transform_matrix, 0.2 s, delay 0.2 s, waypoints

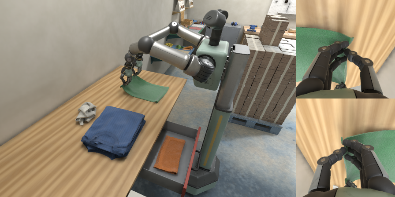R 675 -89 952, 23 -1 -97, -97 -3 -23, 1, tips 0 -7 144, 23 2 144, 0 12 148, -23 3 144. L 670 108 949, 23 0 -97, 97 2 23, 0, tips 0 5 143, 23 -1 144, 0 -13 148, -23 0 144. Base. Camera 10 1190 1635, 32 -77 -55, -92 -40 3
right matrix: 0.027 -0.973 0.231 0.675 -1.000 -0.029 -0.008 -0.089 0.015 -0.231 -0.973 0.952; gripper: 0.001; thumb: 0.000 -0.007 0.144; index: 0.023 0.002 0.144; middle: 0.000 0.012 0.148; ring: -0.023 0.003 0.144
left matrix: -0.019 0.974 0.228 0.670 1.000 0.020 -0.002 0.108 -0.007 0.228 -0.974 0.949; gripper: 0.000; thumb: 0.000 0.005 0.143; index: 0.023 -0.001 0.144; middle: 0.000 -0.013 0.148; ring: -0.023 0.000 0.144
base: 0.000 0.000 0.000

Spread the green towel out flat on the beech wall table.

right matrix: 0.023 -0.977 0.212 0.701 -1.000 -0.024 0.000 -0.088 0.005 -0.212 -0.977 0.924; gripper: 0.000; thumb: 0.000 0.002 0.139; middle: 0.000 0.001 0.144; ring: -0.023 0.004 0.144
left matrix: -0.019 0.978 0.208 0.699 1.000 0.017 0.012 0.107 0.008 0.209 -0.978 0.923; thumb: 0.000 -0.003 0.139; middle: 0.000 -0.001 0.144; ring: -0.023 -0.001 0.144
